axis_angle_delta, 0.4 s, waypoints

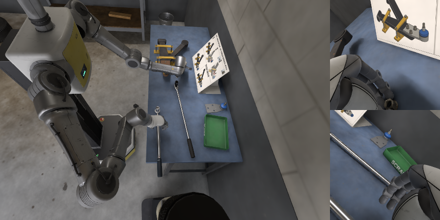R 486 -227 145, 0 0 -100, 99 17 0, 43, tips 14 21 134, 25 81 135, 7 80 136, -11 81 131. L 741 334 16, 0 0 -100, -40 -91 0, 11, tips 16 -37 134, 26 -68 135, 7 -61 134, -11 -47 60. Base. Camera 442 -614 1025, 10 49 -87, 99 -8 7

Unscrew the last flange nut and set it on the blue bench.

right position: 0.0 0.0 0.0; rotation: 0.53 -0.61 -0.59 0.6; gripper: 4.3; thumb: 0.0 -0.1 0.0; middle: 0.0 0.1 0.0; ring: 0.0 0.0 0.0
left position: 0.0 0.0 1.0; rotation: -0.17 -0.21 0.96 0.5; gripper: 2.6; thumb: -0.1 0.7 0.0; index: 0.0 -0.7 0.0; middle: 0.0 -0.9 0.1; ring: 0.0 0.3 0.6
base: 0.0 0.0 -0.1
